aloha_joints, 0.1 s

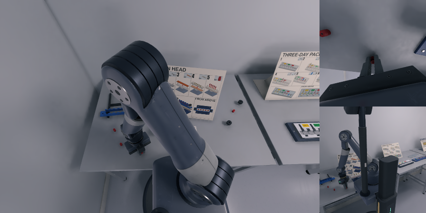R joints -53 44 116 9 29 15, 218 240 19, -15 -8 -99, 49 -87 -1, 12. Torso joints 590. Base. Head -2 56. Camera 12 153 743, 56 -2 -83, -3 -100 0
[-0.928, 0.776, 2.019, 0.155, 0.503, 0.269, 0.11, 0.590, 0.000, 0.000, 0.000, -0.034, 0.978]

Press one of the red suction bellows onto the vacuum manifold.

[-0.930, 0.714, 2.025, 0.130, 0.562, 0.262, 0.00, 0.590, 0.000, 0.000, 0.000, -0.034, 0.978]
